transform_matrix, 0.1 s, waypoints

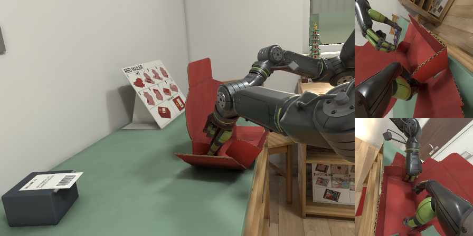R 461 -112 884, 18 12 -98, 53 82 20, 77, tips 15 1 125, 24 92 126, 7 93 126, -10 40 66, -22 39 59. L 528 42 823, 50 3 -87, -3 100 1, 0, tips 13 -37 124, 24 -48 125, 5 -50 123, -10 -43 56, -22 -42 50. Base. Camera 327 802 1132, 35 -90 -25, -94 -34 -10
right matrix: -0.826 0.532 0.184 0.461 0.556 0.822 0.120 -0.112 -0.087 0.201 -0.976 0.884; gripper: 0.077; thumb: 0.015 0.001 0.125; index: 0.024 0.092 0.126; middle: 0.007 0.093 0.126; ring: -0.010 0.040 0.066; little: -0.022 0.039 0.059
left matrix: -0.865 -0.030 0.500 0.528 -0.020 0.999 0.026 0.042 -0.501 0.013 -0.866 0.823; gripper: 0.000; thumb: 0.013 -0.037 0.124; index: 0.024 -0.048 0.125; middle: 0.005 -0.050 0.123; ring: -0.010 -0.043 0.056; little: -0.022 -0.042 0.050
base: 0.000 0.000 0.000

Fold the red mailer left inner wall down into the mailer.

right matrix: -0.723 0.662 0.194 0.463 0.689 0.709 0.150 -0.103 -0.039 0.242 -0.969 0.899; gripper: 0.076; thumb: 0.016 0.001 0.125; little: -0.021 0.039 0.059
left matrix: -0.877 -0.029 0.480 0.529 -0.017 0.999 0.029 0.043 -0.481 0.017 -0.877 0.817; thumb: 0.021 -0.069 0.108; index: 0.018 -0.033 0.118; middle: 0.005 -0.042 0.119; ring: -0.011 -0.042 0.056; little: -0.021 -0.041 0.051
